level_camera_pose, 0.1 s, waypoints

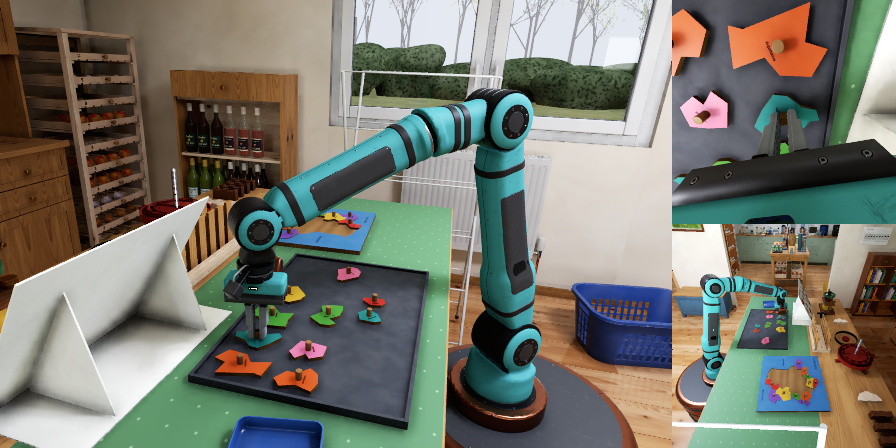R -136 495 752, 0 100 0, -100 0 6, 11. Camera 527, 1 33 94, 100 -4 0
R466624438500600500400500506011

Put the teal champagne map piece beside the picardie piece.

R466624438500600500400500506000
